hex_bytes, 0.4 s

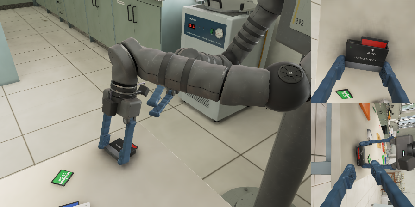R -6 424 643, -46 27 -85, -13 -96 -24, 30. L -114 468 502, -20 96 -19, 72 0 -70, 68. Camera 492, 0 54 84, 100 1 0

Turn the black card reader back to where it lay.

800800800800800800C2085981277F8D37F6AD6877
